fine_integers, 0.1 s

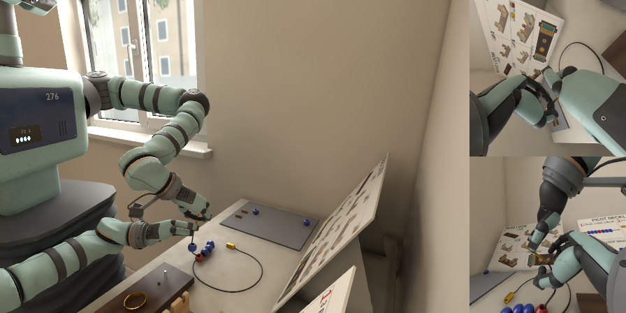R 427 58 897, 74 58 -34, 66 -50 56, 19, tips 14 17 90, 14 61 91, 6 37 62. L 426 86 916, -8 58 -81, -100 -5 6, 0, tips 16 -31 91, 17 -42 92, 5 -38 53. Base. Camera 658 -462 1242, -24 93 -27, 97 24 0
42696,5820,89669,-20339,-15528,-17864,1944,1404,1707,9020,1403,6123,9129,565,3699,6222,42635,8554,91638,-19140,18646,6805,0,1620,-3104,9069,1695,-4221,9181,541,-3786,5277,0,0,0

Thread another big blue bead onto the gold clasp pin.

42588,5788,89736,-20195,-15258,-18282,1990,1412,1700,9012,1390,6185,9124,566,3699,6175,42625,8436,91828,-18941,17398,7578,0,1730,-3679,8769,1739,-3668,8794,544,-3763,5320,1,8,3
